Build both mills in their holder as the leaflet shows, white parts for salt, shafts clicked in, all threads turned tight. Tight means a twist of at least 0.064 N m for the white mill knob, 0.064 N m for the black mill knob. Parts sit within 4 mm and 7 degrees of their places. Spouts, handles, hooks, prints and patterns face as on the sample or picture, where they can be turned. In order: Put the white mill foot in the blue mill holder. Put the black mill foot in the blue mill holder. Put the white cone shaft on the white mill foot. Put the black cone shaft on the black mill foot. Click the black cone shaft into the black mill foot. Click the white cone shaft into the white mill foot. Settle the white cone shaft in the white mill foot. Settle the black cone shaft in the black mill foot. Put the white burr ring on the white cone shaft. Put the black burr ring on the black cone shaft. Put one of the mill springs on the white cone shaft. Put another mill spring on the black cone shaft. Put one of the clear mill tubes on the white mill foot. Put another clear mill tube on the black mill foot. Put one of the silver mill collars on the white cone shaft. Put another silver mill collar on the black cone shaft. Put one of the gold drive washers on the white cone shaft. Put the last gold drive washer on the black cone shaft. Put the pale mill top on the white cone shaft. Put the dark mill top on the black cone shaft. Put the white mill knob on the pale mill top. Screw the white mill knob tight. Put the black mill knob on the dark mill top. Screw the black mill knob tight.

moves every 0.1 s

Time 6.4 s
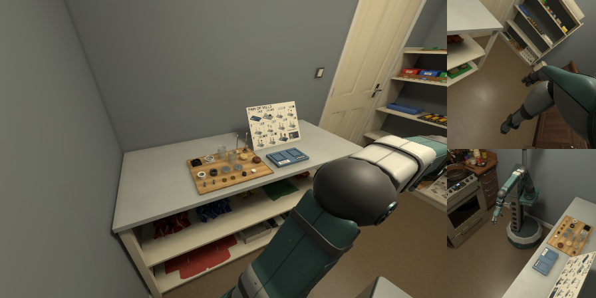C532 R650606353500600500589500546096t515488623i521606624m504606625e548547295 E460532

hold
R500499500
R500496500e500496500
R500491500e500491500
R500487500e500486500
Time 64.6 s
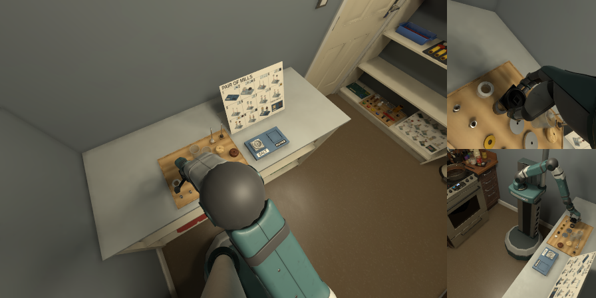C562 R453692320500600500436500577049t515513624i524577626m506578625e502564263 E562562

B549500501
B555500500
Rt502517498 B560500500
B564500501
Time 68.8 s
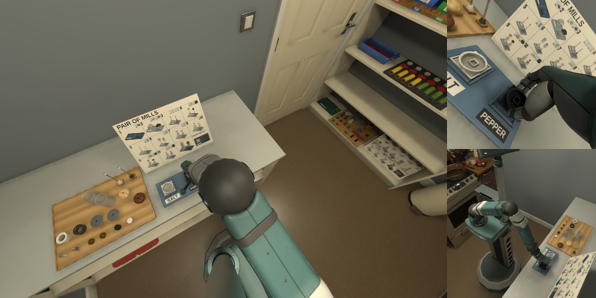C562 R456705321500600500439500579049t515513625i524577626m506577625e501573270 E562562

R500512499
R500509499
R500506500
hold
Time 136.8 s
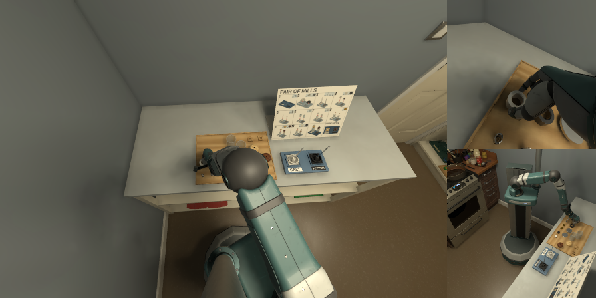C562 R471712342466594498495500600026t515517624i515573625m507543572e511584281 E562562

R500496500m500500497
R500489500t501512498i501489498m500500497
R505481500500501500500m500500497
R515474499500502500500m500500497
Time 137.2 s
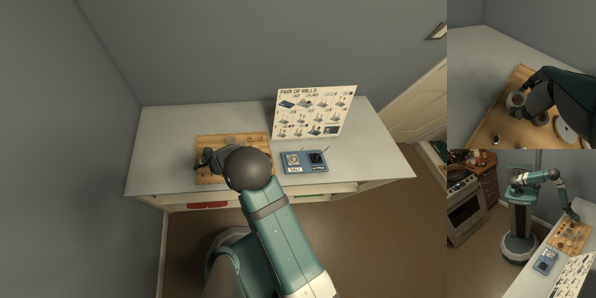C562 R472707343466594499496500600025t515518624i515573625m507543569e512581280 E562562

R528472500500505500500
R542477500500507500500m500500497
R550483501500509500500
R553485501499510500500
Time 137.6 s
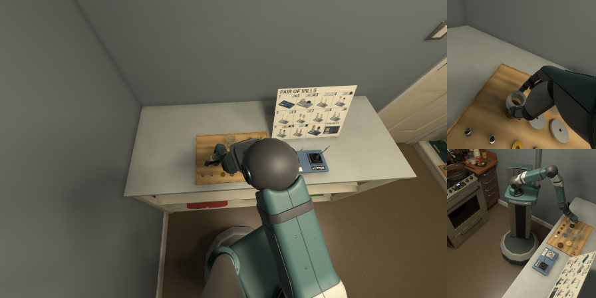C562 R490698343465594503507500600025t515518624i515573625m507543566e520570279 E562562

R554485501499510500500m500500497
R554485501500510500500
R554485501500510500500
R555485501500511500500m500501499
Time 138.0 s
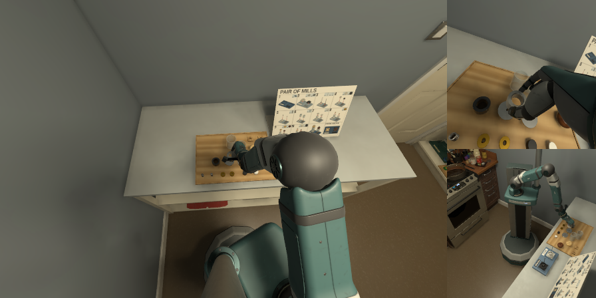C562 R512691344466594508522500597025t515518624i515573625m507543563e532563278 E562562

R555485501500511500500
R555485501500511500500
R554485501500511499500
R554485501500511499500
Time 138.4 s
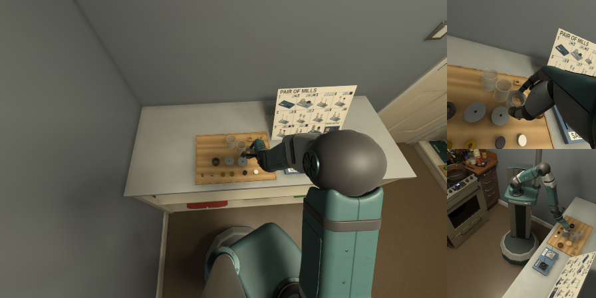C562 R534685345468594513538500593026t515518624i515573625m507544563e543557275 E562562

R555485501499511500500
R555485500499511500500
R555485500500511500500
R555485501500511499500
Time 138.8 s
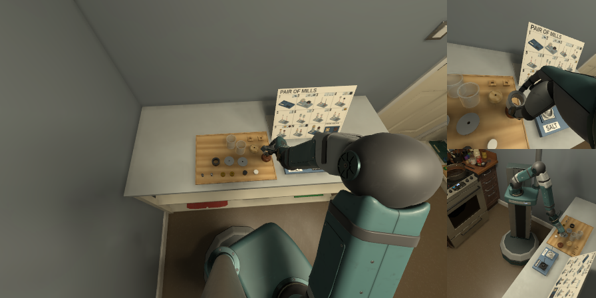C562 R556679346470594518552500585026t515518624i515573625m507544563e554553271 E562562

R555484501500511499500
R554484500500511500500
R554485500500510500500
R554485501500510499500
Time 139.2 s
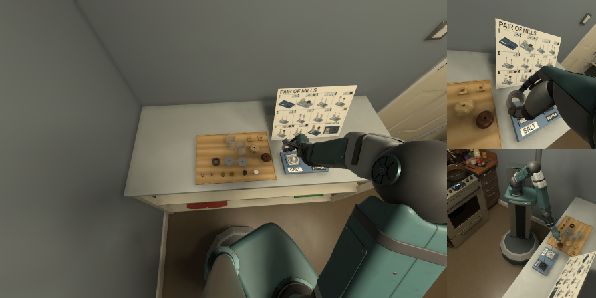C562 R578672347474594522565500576026t515518624i515573625m507544563e562550266 E562562

R551486500500509499500
R544488500500508500500
R532491499500506500500
R520494500
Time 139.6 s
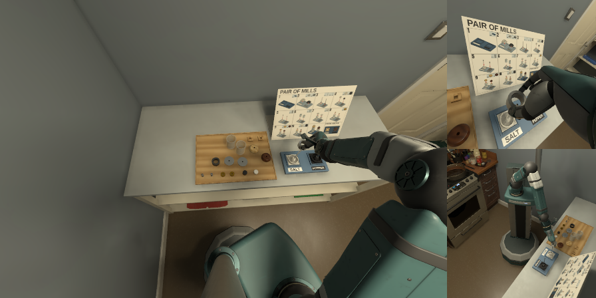C562 R594668348476594525572501569026t515518624i515573625m507544563e568549263 E562562

R510497499500501499500
hold
hold
R501500500
Rt500510499m500501500
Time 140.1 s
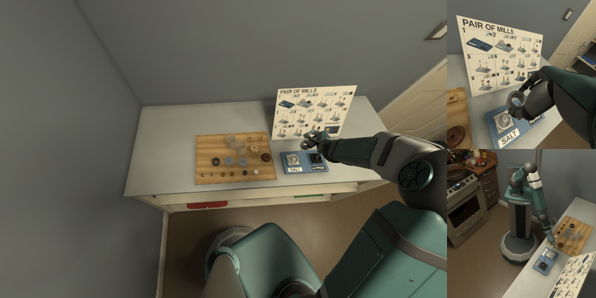C562 R596668348477594525573500569026t515518624i515573625m507544563e569549263 E562562

hold
hold
R500507500500501500500
R500515500
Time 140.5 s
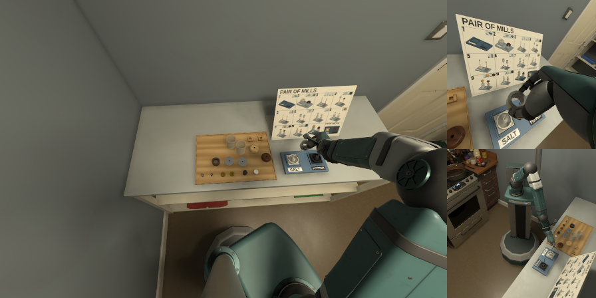C562 R596669348476594525573500569026t514517624i515572625m507545563e570550264 E562562

R500525500
R500531500500500500500
R500535500
R500535500
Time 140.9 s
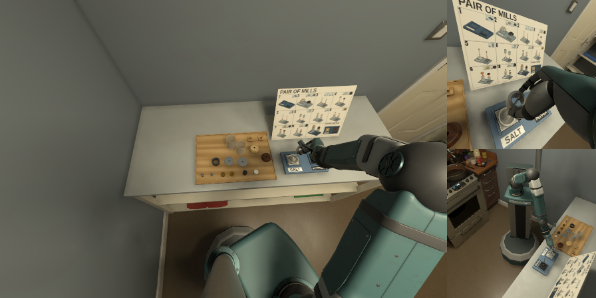C562 R596683348476594525573500569026t514517624i515572625m507545563e572557270 E562562

R501535500
R500535499
R500535499
R500533499
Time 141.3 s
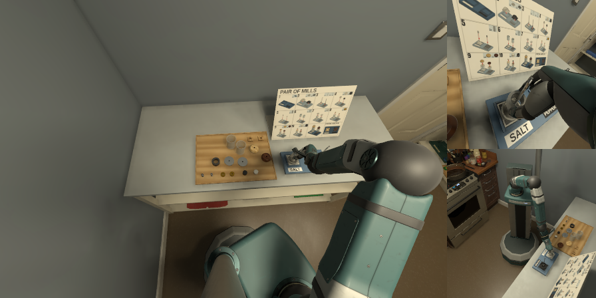C562 R596698348476594525573500569026t514517624i515572625m507545563e575568277 E562562

R501528499
R501521500
R500514500
R500509500
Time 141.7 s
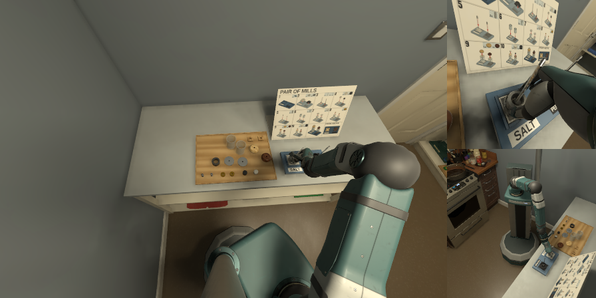C562 R596706348476594525573500569026t514517624i515572625m507545563e577576281 E562562

R500505499
hold
hold
Rt501509499i501492499
Rt500503500i500497500
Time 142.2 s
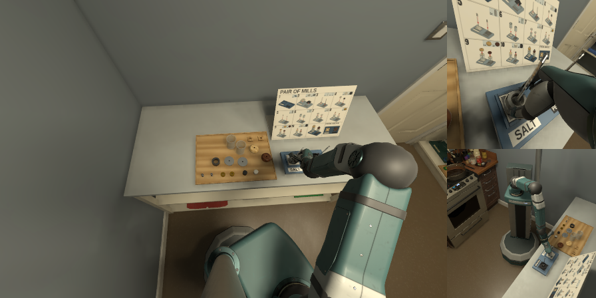C562 R596707348476594525573500569027t514517624i515573626m507545563e577577282 E562562

Rt500499500i500501500
Rt500497500i500503500
Rt500495500i500505500
Rt501493500i500508500m500499505
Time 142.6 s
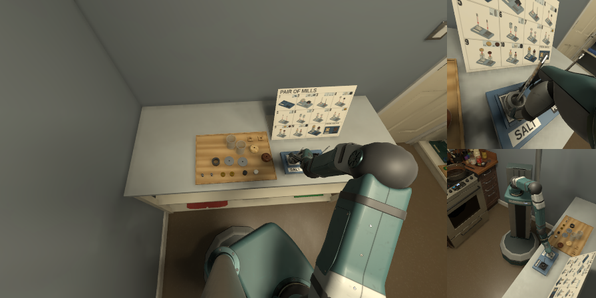C562 R596707348476594525573500569032t514514625i515577626m507545563e577577282 E562562

Rt501497500i500506500m500499506
Rm500500506
R500499500m500500506
R500493500t500501500m500499505
